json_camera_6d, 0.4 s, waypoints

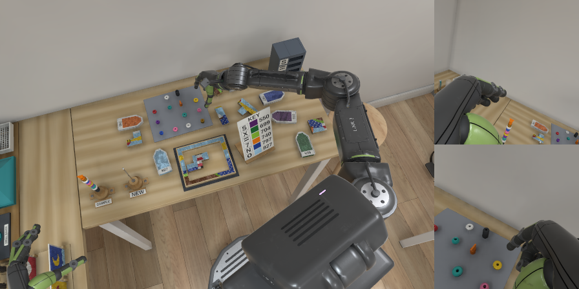R -56 -180 1138, -32 54 78, -43 -82 39, 51, tips 15 2 125, 15 92 126, 6 44 74, -10 40 66, -21 39 60. L -333 212 655, 35 -48 81, 85 52 -6, 96, tips 15 12 123, 21 -106 124, 4 -106 125, -13 -107 122, -28 -104 102. Base. Camera 1044, -4 -43 -90
{"right": {"position": [-0.056, -0.180, 1.138], "rotation": [-0.842, 0.213, -0.496, -0.433, -0.815, 0.385], "gripper": 0.051, "thumb": [0.015, 0.002, 0.125], "index": [0.015, 0.092, 0.126], "middle": [0.006, 0.044, 0.074], "ring": [-0.010, 0.040, 0.066], "little": [-0.021, 0.039, 0.060]}, "left": {"position": [-0.333, 0.212, 0.655], "rotation": [0.395, -0.704, -0.590, 0.850, 0.524, -0.055], "gripper": 0.096, "thumb": [0.015, 0.012, 0.123], "index": [0.021, -0.106, 0.124], "middle": [0.004, -0.106, 0.125], "ring": [-0.013, -0.107, 0.122], "little": [-0.028, -0.104, 0.102]}, "base": [0.000, 0.000, 0.000]}

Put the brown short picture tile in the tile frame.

{"right": {"position": [-0.002, -0.247, 1.211], "rotation": [-0.837, 0.439, -0.326, -0.542, -0.748, 0.383], "gripper": 0.051, "thumb": [0.015, 0.001, 0.125], "index": [0.015, 0.092, 0.126], "middle": [0.006, 0.043, 0.074], "ring": [-0.010, 0.040, 0.066], "little": [-0.021, 0.039, 0.060]}, "left": {"position": [-0.333, 0.212, 0.655], "rotation": [0.395, -0.704, -0.591, 0.850, 0.524, -0.056], "gripper": 0.096, "thumb": [0.015, 0.012, 0.123], "index": [0.021, -0.106, 0.124], "middle": [0.004, -0.106, 0.125], "ring": [-0.013, -0.107, 0.122], "little": [-0.028, -0.104, 0.102]}, "base": [0.000, 0.000, 0.000]}
